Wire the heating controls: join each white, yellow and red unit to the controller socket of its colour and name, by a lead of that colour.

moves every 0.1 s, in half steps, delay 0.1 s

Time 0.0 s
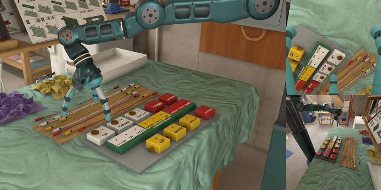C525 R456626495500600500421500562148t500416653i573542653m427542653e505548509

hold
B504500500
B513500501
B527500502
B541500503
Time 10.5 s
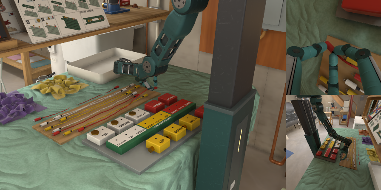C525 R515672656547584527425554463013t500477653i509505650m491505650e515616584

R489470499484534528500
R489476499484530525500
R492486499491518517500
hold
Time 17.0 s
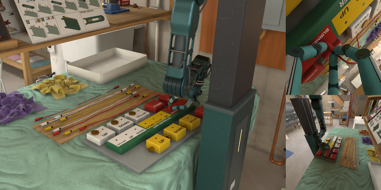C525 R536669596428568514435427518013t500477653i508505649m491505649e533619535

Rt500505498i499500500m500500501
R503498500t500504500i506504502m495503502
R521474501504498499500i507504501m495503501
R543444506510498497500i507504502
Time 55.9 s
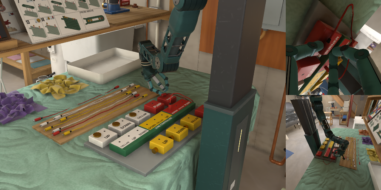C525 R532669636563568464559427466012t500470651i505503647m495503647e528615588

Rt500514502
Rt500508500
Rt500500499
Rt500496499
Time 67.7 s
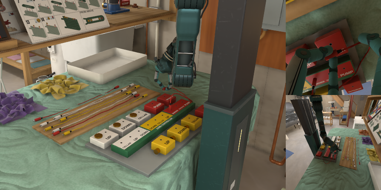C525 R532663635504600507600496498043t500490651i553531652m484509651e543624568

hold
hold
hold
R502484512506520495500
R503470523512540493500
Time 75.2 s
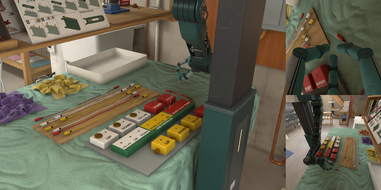C525 R554664669434571526566571474016t500484653i514508652m486508652e570619596

R500540500e500542500
R500540500e500544500
R500540500e500544500
R500532500e498546497
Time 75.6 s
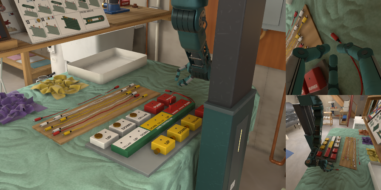C525 R554673669434571526566571474016t500484653i514508652m486508652e570628596

R499520498e498534497
Re499516498
hold
hold
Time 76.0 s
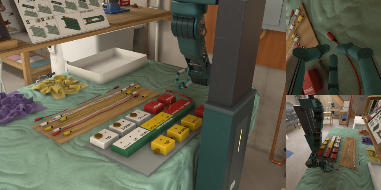C525 R554675669434571526566571474016t500484653i514508652m486508652e570632595

hold
R498504501
R482516509500498497500
R462530517498498494500
R455538518498498494500
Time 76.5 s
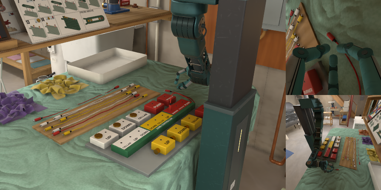C525 R551677671435572525567570475016t500484653i514508652m486508652e568632597

R463538514498498494500
R475532510
R483524508
R490514503
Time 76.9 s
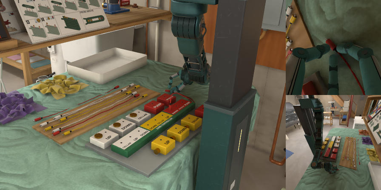C525 R544685673437574523569567474016t500484653i514508652m486508652e566630600

R496506501
R499504498
hold
Rt500493500i490494498m510494498
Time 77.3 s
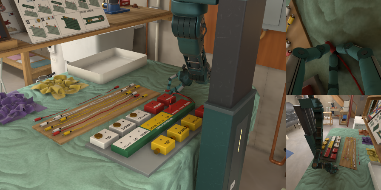C525 R544686674437574524569567475015t500484653i514508652m486508652e566630600

Ri482489488m518489488
Ri483490489m516490489
Rm514492490
Ri488493492m513493491
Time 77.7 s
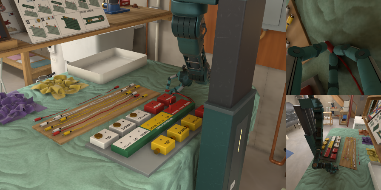C525 R544686674437574523569567474012t500477653i508505650m491505650e566630600

hold
hold
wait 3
R499478498498498491500
R498454494495494481500
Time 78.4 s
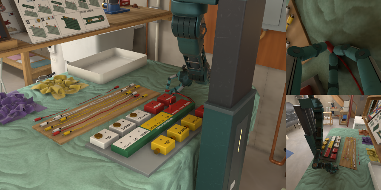C525 R544685674438575523571566474012t500477653i508505650m491505650e565631599

R495442484492490471500
R494444477487486462500
R495452471488486456500
R495464471489486457500
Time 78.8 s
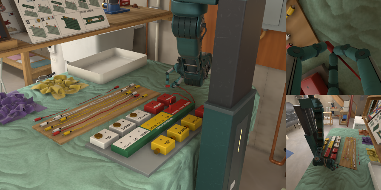C525 R543674669459590512587543477012t500477653i508505650m491505650e560635596

R497482480492492473500
hold
R502500499499498498500
hold
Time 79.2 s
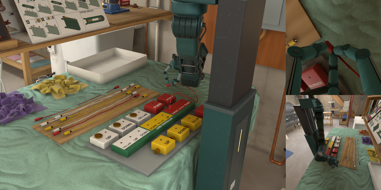C525 R543672666470595507593531479012t500477653i508505650m491505650e557635597

hold
hold
hold
R500498500
R500490500e500492500
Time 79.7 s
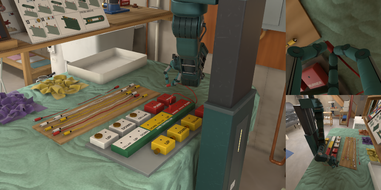C525 R543672666469595507593531480012t500477653i508505650m491505650e557635597

R500476500e500478500
R500462500e500464500
R500450500e500456500
R500446500e501454502
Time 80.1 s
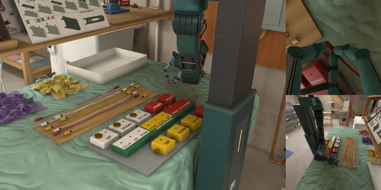C525 R543666666469595507593531480012t500477653i508505650m491505650e557629597

R500452500e500456500
R500458500e500458500
R500460500e500458500
R499460498e499458498
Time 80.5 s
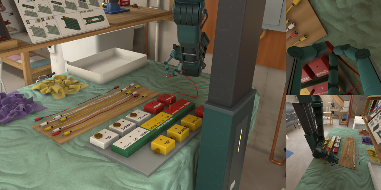C525 R544656666469595507593531480012t500477653i508505650m491505650e558620597

R499468498e499458498
R500482500e499472498
R500496500
hold
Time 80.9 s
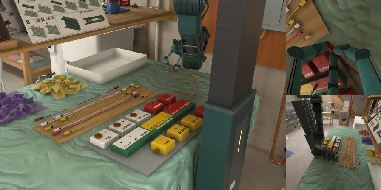C525 R543650666469595507593531480012t500477653i508505650m491505650e557614597

hold
hold
hold
R487498477501506479500
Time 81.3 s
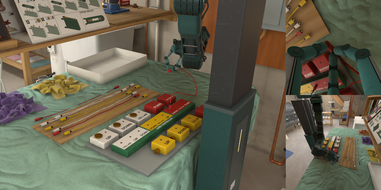C525 R543651666469595507593531480012t500477653i508505650m491505650e557614597

R474498454502512458500
R466496438499518450500
R465494433496522452500
R465496433492526455500
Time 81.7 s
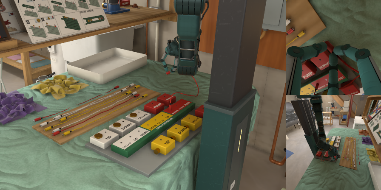C525 R539650657497600508595505470012t500477653i508505650m491505650e547621586

R468500436489530457500
R471504444483532460500
R473508450479532463500
R476516457474530464500
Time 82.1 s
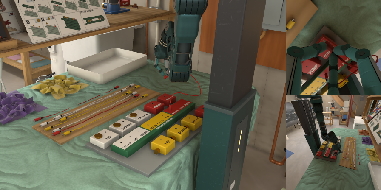C525 R534650644528596496584474452012t500477653i508505650m491505650e538624581

R480524468470526465500
R485532478466522463500
R490540485464518465500
R493548491465510469500
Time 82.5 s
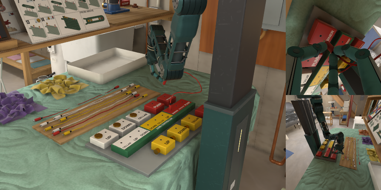C525 R530656637548582469564443448012t500477653i508505650m491505650e531620587

R493550495469504474500
R498532497480502485500
R499512498493500495500
hold
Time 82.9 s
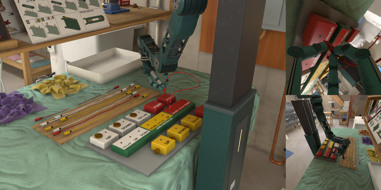C525 R530663635559566453551425458012t500477653i508505650m491505650e527617593

hold
hold
hold
R499506506
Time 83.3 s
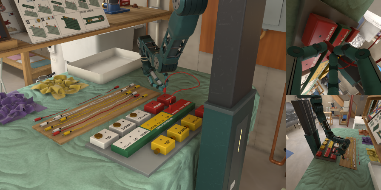C525 R530663635558567454552425458012t500477653i508505650m491505650e527617592

R500512510
R501512507
R500510500
R502510493
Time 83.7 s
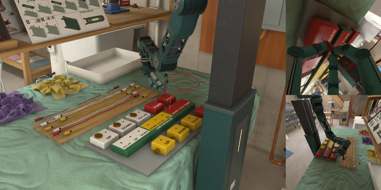C525 R530665636558567454552425458012t500477653i508505650m491505650e527616593

R503512490
R502512493
R502512499
R502516499
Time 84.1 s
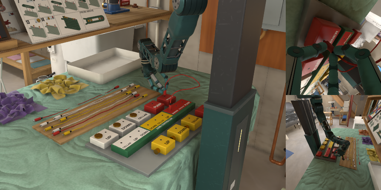C525 R530667635558567454552425458012t500477653i508505650m491505650e527617592

R502520499
R502524499
R502526499
R503522498
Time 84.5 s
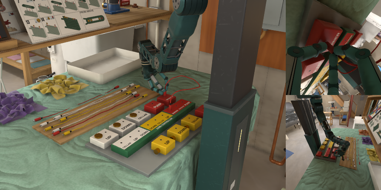C525 R530670635559566454552425458013t500477653i508505649m491505649e527617593

hold
hold
hold
hold
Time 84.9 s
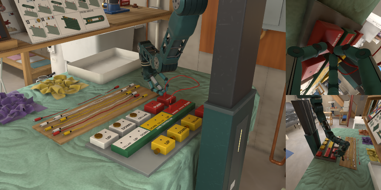C525 R530670635559566454551425458013t500477653i508505649m491505649e527617593

R500506500
R498496501
R500494500
hold
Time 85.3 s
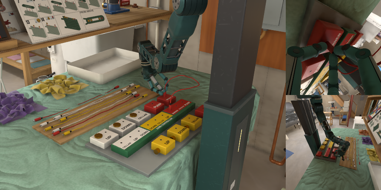C525 R530669635558567454552425458012t500477653i508505649m491505649e527617592

R500496500
hold
R500498500t500503500i505503503m495503503
R500500500t500503499i503502502m497502502
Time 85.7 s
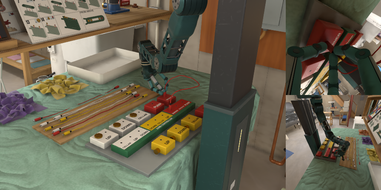C525 R530669635558567454552426458013t500477653i509505650m491505650e527617592

R500502500t500506498i498499500m502499500
Rt500503500i506504502m494503502
R498500501m494504502
R484482512i507504502m492504502
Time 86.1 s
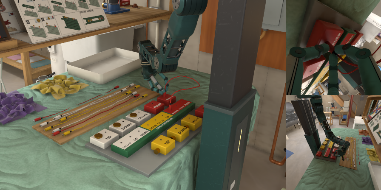C525 R530669635558567454552425458019t500482652i515508652m485509652e527617592

R470462526i503502501m497502501
R454442539m501500500
R446430545499502498500
R443422547i499500499
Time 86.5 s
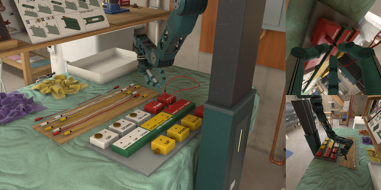C525 R522659642559566453551425458021t500482652i517510653m484509653e522610601

R445420546499502498500
R445416543
R447414539500502497500
R452418533
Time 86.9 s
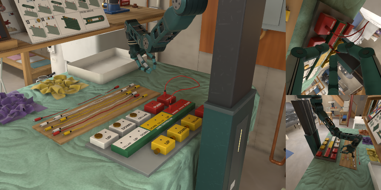C525 R510641651559565452550424458020t500481652i516509652m484509653e513595612

R458426528499502498500
R475454517499502498500
hold
R500500500
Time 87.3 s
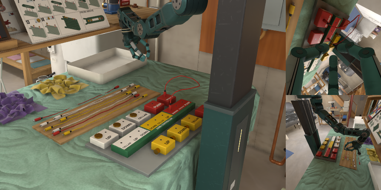C525 R505631655559564451548423458020t500481652i516509652m484509653e508585617

hold
R500500500502496499500t500502500i498499501m502499500
R498498497513484487500t500504498i496498498m505497497
R495498494524470476500t500502500i499499500m501499500
R494498489528458470500
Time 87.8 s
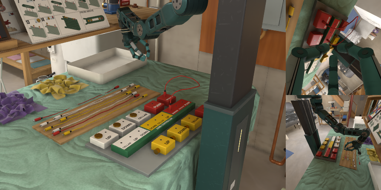C525 R505631655566563460547423457015t500484652i514508652m487508651e506591612

R494500489525452473500
R496502488518448478500
R496504488511444481500
R498508488505442483500
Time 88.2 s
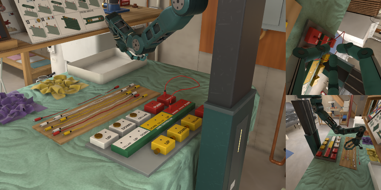C525 R504631654584554496548422461016t500484652i514508652m486508653e504604598

R498510488499444483500
R496510488496444482500
R496512488492444481500
R496514488491444479500
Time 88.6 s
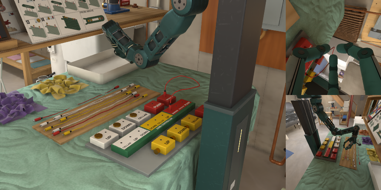C525 R503632653584544531551416482016t500484652i514508652m486508653e508614585

R497516490490446477500
R498516488490448475500
R498516488489450473500
R498518488489450470500
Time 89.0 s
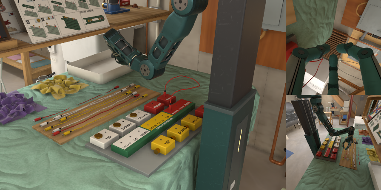C525 R502635651573534559538408506016t500484652i514508652m486508653e514621575

R497518490488450469500
R498520488487452467500
R498518488488454466500
R498520488487454464500
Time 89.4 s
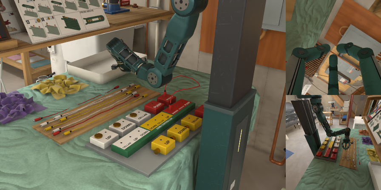C525 R501639650555526580511404524016t500484652i514508652m486508653e522625567

R497520490486456463500
R497520490485456461500
R497520490486458460500
R497520490486460460500
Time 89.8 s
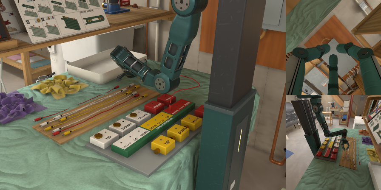C525 R500643648533523592476408532016t500484652i514508652m486508653e528628560

R498522491485460458500
R498522491484462457500
R497522490484464457500
R495522491484464457500
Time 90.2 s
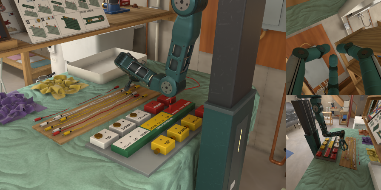C525 R499647646514526595441425529016t500484652i514508652m486508653e533629556

R495522491484466454500
R497522492483468452500
R497522492483468452500
R498522491483470452500
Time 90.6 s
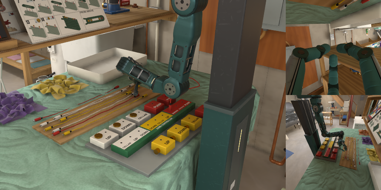C525 R498653644500537593412456517016t500484652i514508652m486508653e536629555

R497522492482472451500
R495520494480474449500
R495520494480476449500
R495520494479476451500
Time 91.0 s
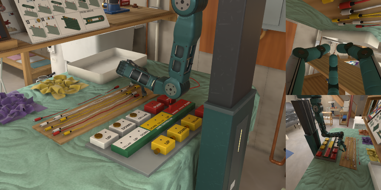C525 R497657642498550586400491503016t500484652i514508652m486508653e535629555

R496522495479478451500
R496520495477480449500
R496518495477482449500
R498518497476482447500
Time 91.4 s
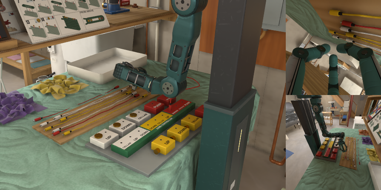C525 R497662641507563577405527486016t500484652i514508652m486508653e531628557

R497520500476484447500
R497522500476486447500
R497522500475486449500
R498522501473486450500
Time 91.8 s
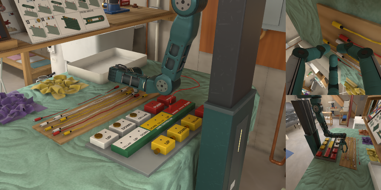C525 R497666640522570568420553472016t500484652i514508652m486508653e524627561

R498522504472486451500
R499524506470486450500
R501524504471488454500
R502514503482492471500
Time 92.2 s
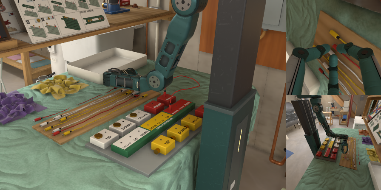C525 R497671641542571556447570452016t500484652i514508652m486508653e516624566

hold
hold
hold
R496518498
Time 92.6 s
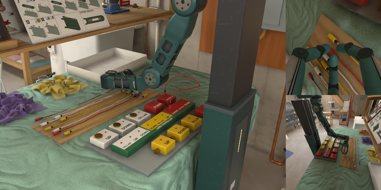C525 R497672641547570554454571447016t500484652i514508652m486508653e515623567

R495536497
R498544501
R505540509
R514526517
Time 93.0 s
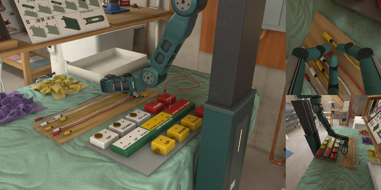C525 R497679641547570554454571447016t500484652i514508652m486508653e512622569

R520512522
R520504522
R520500522
R517498522
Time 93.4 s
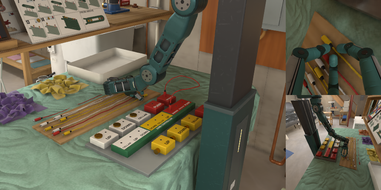C525 R501681645546571554454571447016t500484652i514508652m486508653e513622571

R519500521
R511506514
R504512505
hold
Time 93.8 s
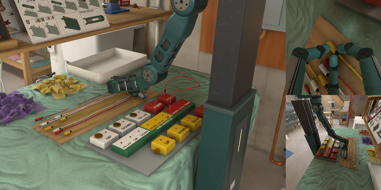C525 R504682649546571554453571447016t500484652i514508652m486508653e513621573

hold
hold
Rt500493500i487492495m513493495
Ri482489488m518489488
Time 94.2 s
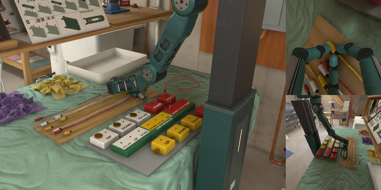C525 R504682649547570554454571447015t500484652i514508652m487508652e513621573

hold
Ri487493490m513493490
Ri487493491
Ri487493492m513493492
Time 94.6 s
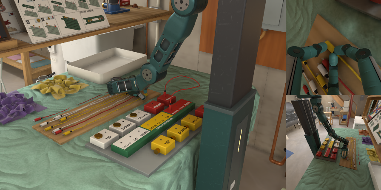C525 R504683649546570554454571447012t500477652i509505649m492505649e513621573

R500500500
hold
hold
R497474500497508502500
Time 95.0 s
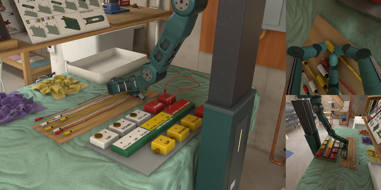C525 R504683649546570554454571447012t500477652i509505649m492505650e513621573

R496446501495518507500
R491430502493532508500
R488432502492542509500
R481444502492546512500
